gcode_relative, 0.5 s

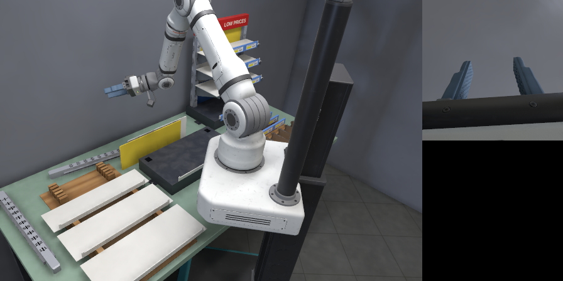R 590 -260 325, 90 36 -24, -11 74 66, 54. Base. Camera 103 861 937, 5 -82 -57, -99 -12 8

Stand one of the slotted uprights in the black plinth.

G91 G1 X18.4 Y-6.5 Z-124.2 A-25.7 B11.8 C19.8 S54.0
M100 (base) 0.5 0.0 0.0
